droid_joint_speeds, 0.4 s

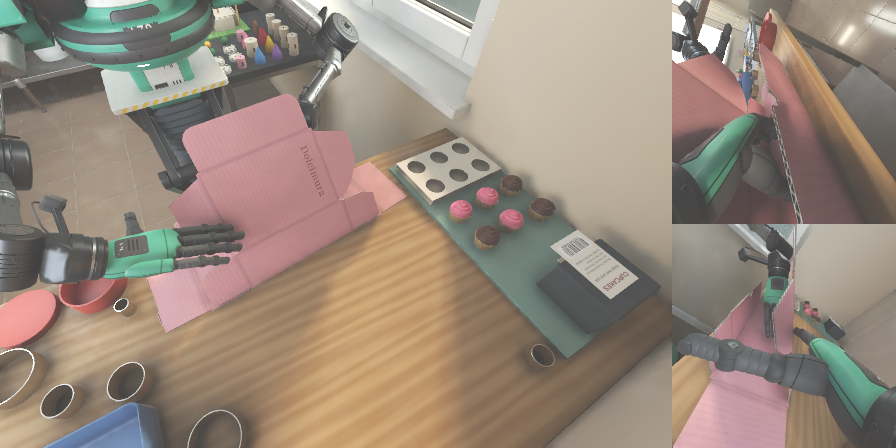R joints 44 24 -27 77 82 -84 -64, 530 -98 919, 2 22 -97, 6 97 22, 96, tips 120 1 49, 30 141 100, 4 155 100, -18 145 98, -38 123 85. L joints 31 49 -47 112 53 -44 -45, 489 110 867, 52 6 -85, -16 99 -3, 85, tips 15 3 124, 20 -97 126, 4 -96 125, -13 -97 122, -27 -96 107. Torso joints 294. Base. Camera 883 2 1397, -51 29 -81, 50 87 0

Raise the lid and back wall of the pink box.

[0.47, -0.20, -0.03, -0.75, -0.02, -0.07, -0.26, 0.00, 0.000, 0.000, 0.000, 0.011, -0.001, -0.001, 0.000, 0.000, 0.000, 0.000, 0.000, 0.000, 0.000, 0.000, 0.000, 0.00, 0.00, 0.00, 0.00, -0.01, 0.00, 0.01, 0.30, -0.019, -0.013, 0.002, -0.017, 0.017, 0.002, 0.000, 0.007, 0.000, 0.000, 0.000, 0.000, 0.000, 0.000, 0.000, 0.000, 0.000, 0.000, 0.000]
